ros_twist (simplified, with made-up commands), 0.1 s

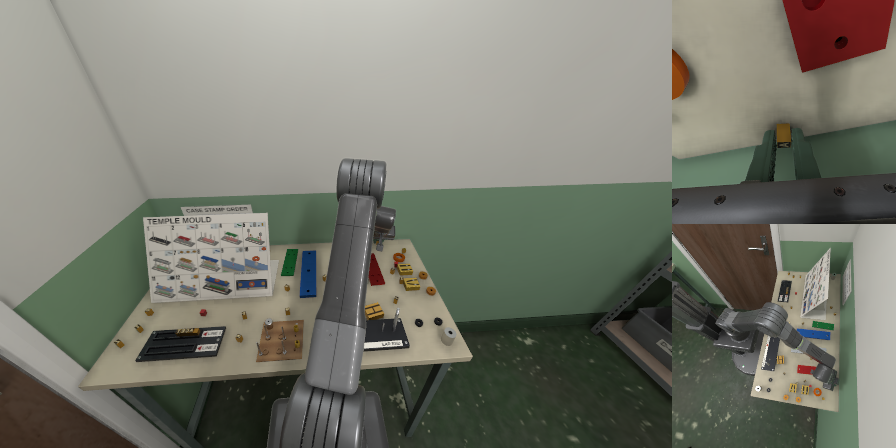R 740 -252 23, 49 -9 -87, 18 98 0, 16. Base. Camera -79 -7 678, 83 -6 -56, -7 -100 0

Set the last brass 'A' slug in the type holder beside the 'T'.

twist: {linear: {x: 0.000, y: 0.000, z: 0.000}, angular: {x: 0.00, y: 0.00, z: 0.00}}
gripper: {position: 0.000}
cmd_vel: {linear: {x: 0.000, y: 0.000}, angular: {z: 0.00}}
